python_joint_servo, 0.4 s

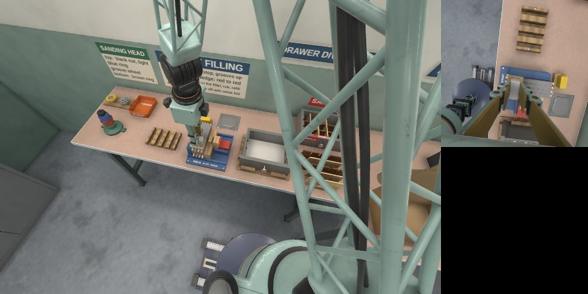R joints -46 32 127 -2 20 138, 443 424 134, 1 0 -100, 100 0 1, 24. Torso joints 146. Camera 45 226 761, 51 12 -85, 23 -97 0
arm.servo_j([-0.804, 0.567, 2.223, -0.031, 0.348, 2.401])
arm.gripper.move(0.024)
torso.move(0.146)

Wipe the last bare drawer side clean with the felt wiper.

arm.servo_j([-0.713, 0.618, 2.097, -0.043, 0.415, 2.328])
arm.gripper.move(0.012)
